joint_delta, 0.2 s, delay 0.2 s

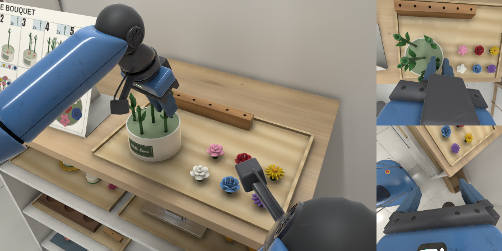R joints 8 -32 136 15 -79 104, 332 -196 985, 44 19 -88, 84 -42 34, 94. L joints -14 5 106 -4 -86 6, 540 114 986, 43 -4 -90, -12 -99 -2, 20. Torso joints 804. Base. Camera 90 -211 1375, 67 40 -62, 51 -86 -1

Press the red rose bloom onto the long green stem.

R500499500500500500500 L496495538503468492506 B500500500
